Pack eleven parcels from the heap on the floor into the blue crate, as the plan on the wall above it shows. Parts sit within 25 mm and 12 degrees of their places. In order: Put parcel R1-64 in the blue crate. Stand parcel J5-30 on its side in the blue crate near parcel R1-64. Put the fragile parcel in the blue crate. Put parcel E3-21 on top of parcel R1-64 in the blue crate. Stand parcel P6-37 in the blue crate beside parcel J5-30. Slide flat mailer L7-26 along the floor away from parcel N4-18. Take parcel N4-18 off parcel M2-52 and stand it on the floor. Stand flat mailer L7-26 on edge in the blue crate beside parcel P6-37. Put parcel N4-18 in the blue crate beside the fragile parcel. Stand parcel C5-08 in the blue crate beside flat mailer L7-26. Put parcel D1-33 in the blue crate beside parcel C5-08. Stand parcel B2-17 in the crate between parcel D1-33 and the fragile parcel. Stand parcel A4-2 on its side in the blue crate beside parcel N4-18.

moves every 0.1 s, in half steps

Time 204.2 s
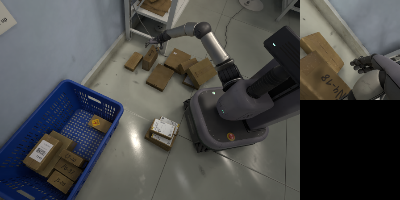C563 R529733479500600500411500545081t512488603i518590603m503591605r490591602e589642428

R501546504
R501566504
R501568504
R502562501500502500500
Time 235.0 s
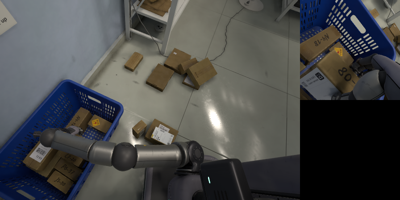C563 R423705293485596475541529586047t513508605i517567605m503567605r489568602e492641264

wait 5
R502496500
hold
hold
hold
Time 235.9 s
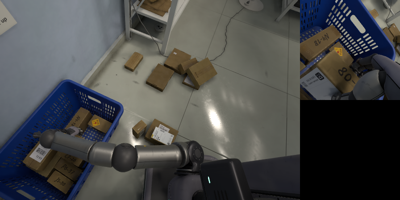C563 R423705293485596475541529586047t513508605i517567605m503567605r489568602e493641264

R502518500
R502544500
R502576500498502499500
R502598500
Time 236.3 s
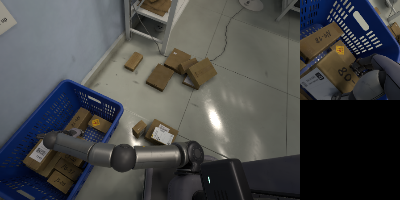C563 R423713293486596474542529586047t513508605i517567605m503567605r489568602e492643264

R502608501
R502608501498502500500
R502602501
R500594500
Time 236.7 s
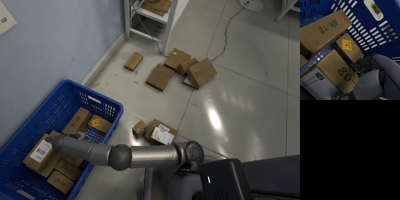C563 R424731293486595474542530585047t513508605i517567605m503567605r489568602e489652265

R500590500
R498588500
R499588502
R498584500
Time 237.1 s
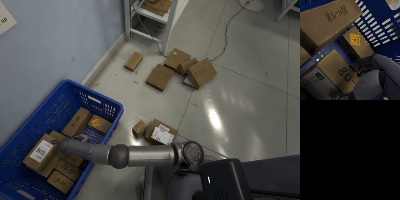C563 R423746293486595474543530585047t513508605i517567605m503567605r489568602e487663267

R498572499
R498556499
R497544497
R497534497
